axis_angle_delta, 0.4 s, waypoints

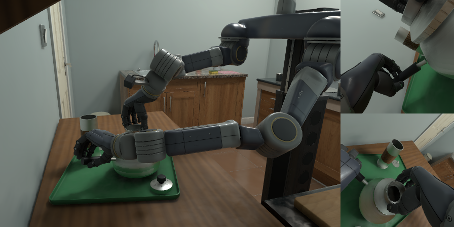R 580 -28 148, 2 0 -100, 37 -93 1, 59, tips 15 8 125, 21 82 125, 4 82 125, -13 74 122, -28 77 109. L 728 16 93, 53 -40 -74, -15 82 -55, 16, tips 15 -31 124, 23 -61 126, 5 -63 125, -12 -56 122, -28 -59 110. Base. Camera 792 684 422, -41 -87 -29, -91 42 2

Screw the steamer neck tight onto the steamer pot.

right position: -0.2 0.1 0.1; rotation: -0.02 0.07 1.00 7.5; gripper: 6.8; thumb: 0.0 -0.5 0.0; index: 0.1 0.5 0.0; middle: 0.0 0.6 0.0; ring: 0.0 0.4 0.0; little: 0.0 0.6 0.0
left position: 0.0 0.0 0.0; rotation: 0.98 0.11 -0.16 0.2; gripper: 0.1; thumb: 0.4 -3.1 -1.4; index: -0.2 2.0 -0.8; middle: 0.0 1.1 -0.4; ring: 0.0 0.0 0.0; little: 0.0 0.0 0.0
base: 0.0 0.0 0.0
